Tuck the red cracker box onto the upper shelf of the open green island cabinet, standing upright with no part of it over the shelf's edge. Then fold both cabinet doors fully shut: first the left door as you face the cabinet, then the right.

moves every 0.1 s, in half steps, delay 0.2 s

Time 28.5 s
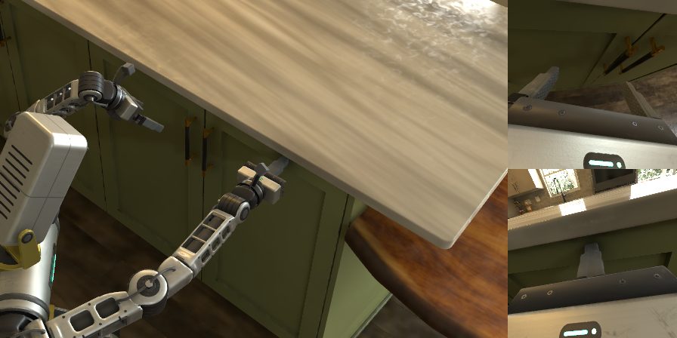C544 R542815588558502581581500442000e466822487 L454825635562571534554494416110e369836627

R481500468494496506528e537514433
R472496442490496507500e544512406 Le500500500
R460496430485494510540
R458498423483494512540
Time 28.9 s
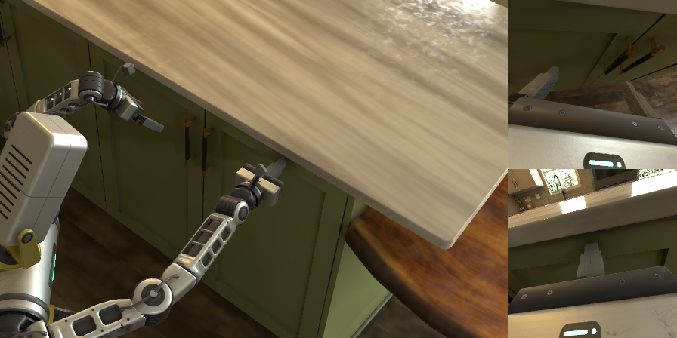C544 R541815585557504582582500443012e469824481 L454825635562571534554494416110e369836627

R460498427485494510540
R465498441489494509540
R475500459490496507517
R486500480
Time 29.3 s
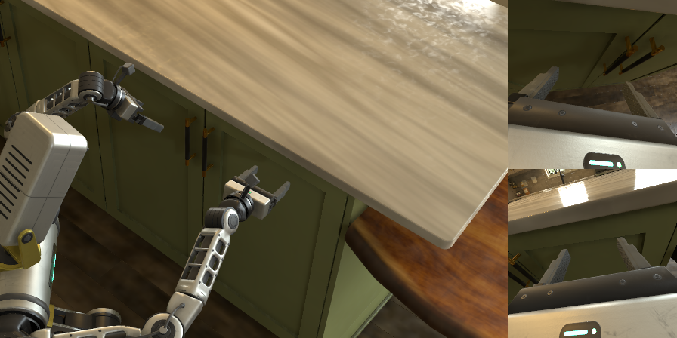C544 R532815569554517583584500445093e476824460 L454825635562571534554494416110e369836627

hold
R499500499500498500500
hold
hold
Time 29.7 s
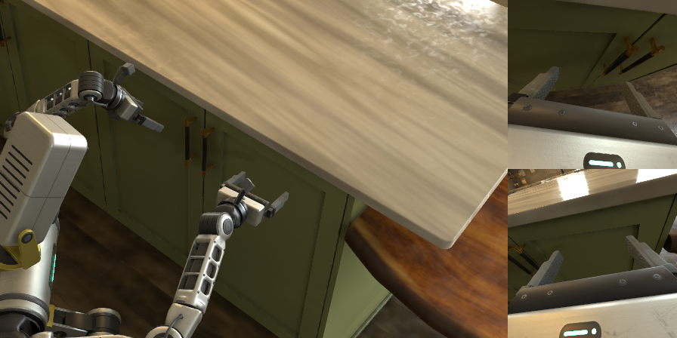C544 R529814564552522583585500447110e477823453 L454825635562571534554494416110e369836627

hold
hold
hold
hold
